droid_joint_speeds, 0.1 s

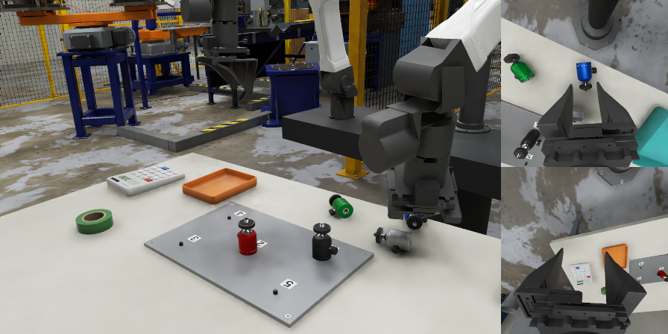R joints -10 12 89 74 90 1, 358 -351 180, 7 -1 -100, 19 98 1, 75. L joints 17 40 87 62 78 53, 383 128 38, -21 -16 -97, -61 79 0, 44. Camera 973 473 354, -57 -75 -34, -78 62 -5

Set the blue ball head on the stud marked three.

[0.00, 0.00, 0.00, 0.00, 0.00, 0.00, 0.00, -0.01, 0.13, 0.09, -0.18, 0.00, -0.01, 0.42]
